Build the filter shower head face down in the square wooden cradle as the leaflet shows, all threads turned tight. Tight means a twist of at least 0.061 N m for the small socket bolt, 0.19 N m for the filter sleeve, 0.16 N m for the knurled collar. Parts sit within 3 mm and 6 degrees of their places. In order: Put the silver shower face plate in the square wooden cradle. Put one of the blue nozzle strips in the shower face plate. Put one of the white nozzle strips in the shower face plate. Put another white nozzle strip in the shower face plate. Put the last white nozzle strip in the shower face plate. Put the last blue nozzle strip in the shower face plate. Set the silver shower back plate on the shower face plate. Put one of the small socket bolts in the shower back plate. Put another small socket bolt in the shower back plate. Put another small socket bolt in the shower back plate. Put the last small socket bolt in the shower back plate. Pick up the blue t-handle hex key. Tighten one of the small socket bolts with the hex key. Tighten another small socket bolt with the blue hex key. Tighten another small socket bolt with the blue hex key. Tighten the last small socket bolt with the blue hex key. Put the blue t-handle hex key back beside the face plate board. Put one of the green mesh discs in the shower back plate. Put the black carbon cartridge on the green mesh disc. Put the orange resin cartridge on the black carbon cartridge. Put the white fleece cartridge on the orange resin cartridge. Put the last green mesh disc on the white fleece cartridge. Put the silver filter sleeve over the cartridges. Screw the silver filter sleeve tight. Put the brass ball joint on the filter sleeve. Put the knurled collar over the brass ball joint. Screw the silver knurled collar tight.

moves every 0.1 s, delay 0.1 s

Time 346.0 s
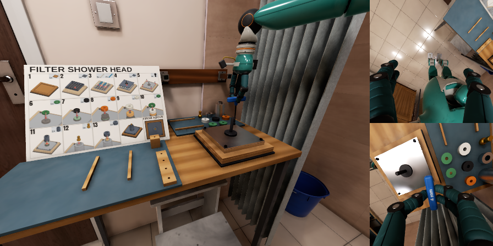C522 R550529375500600500509500600010t500486645i512513646m488515646e604465323 L426469225505600506558492581126t500575645i512426647m488426647e405435153 E448522

R502501502498557500500
R502501501498557501500e500495499
R502501501499557500500
R502501501499557500500
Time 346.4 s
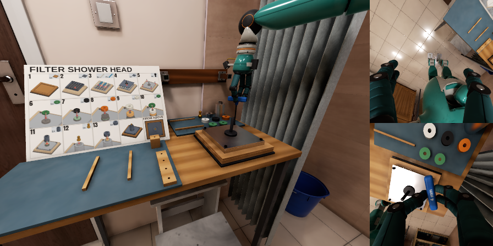C522 R551529376500600500581500559010t500486645i512513646m488515646e604464323 L426469225504600506558492581126t500575645i512426647m488426647e406435153 E448522

R502501501499557500500
R502501500499557500500
R502501499499551500500
R501501500500519500500
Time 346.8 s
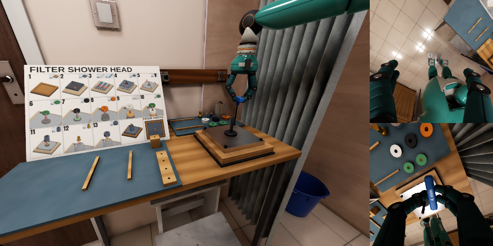C522 R552529376500600501598500480010t500486645i512513646m488515646e604464323 L426469225505600506558492581126t500575645i512426647m488426647e406435153 E448522

R499500501501487500500
R499498501500482500500e499497500
R499495500500488501500
R499495500501474501500
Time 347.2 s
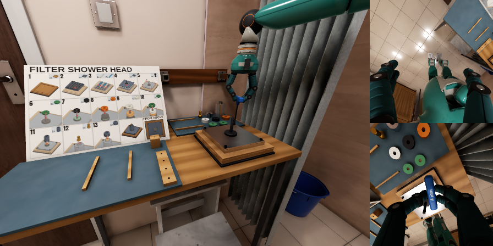C522 R552529376501600500599500485010t500486645i512513646m488515646e604464322 L426469225505600506558492581126t500575645i512426647m488426647e406435153 E448522

R498498500502454500500
R498500500501444500500
R497500500501441500500e498498501
R498500499501441500500
